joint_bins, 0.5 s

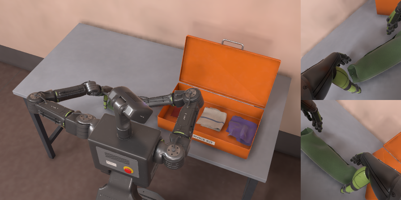R joints 98 0 -108 108 54 -79 111, 403 107 39, 0 5 -100, 100 10 0, 90, tips 15 -6 124, 21 99 125, 4 100 125, -13 100 122, -28 100 105. L joints 71 84 -83 126 58 -50 46, 420 316 37, -1 -7 -100, -99 12 0, 90, tips 15 6 124, 21 -99 125, 4 -99 125, -12 -100 122, -27 -96 107. Torso joints 334. Base. Camera -748 -467 1562, 61 27 -74, 39 -92 -2

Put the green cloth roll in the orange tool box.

122 124 118 124 119 134 134 237 128 128 128 128 128 128 128 128 128 128 128 128 128 128 128 119 125 123 124 115 137 135 240 128 128 128 128 128 128 128 128 128 128 128 128 128 128 128 128 128 128 128
